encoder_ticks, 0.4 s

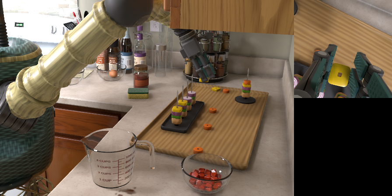R joints 144 36 48 109 97 76 95, 753 -215 1104, 41 -29 -86, -57 -82 0, 32. Torso joints 520. Base. Camera 76 -1314 1490, 34 87 -36, 93 -37 0
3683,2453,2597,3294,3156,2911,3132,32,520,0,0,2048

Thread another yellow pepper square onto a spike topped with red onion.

3672,2386,2607,3238,3200,2945,3203,30,520,0,0,2048
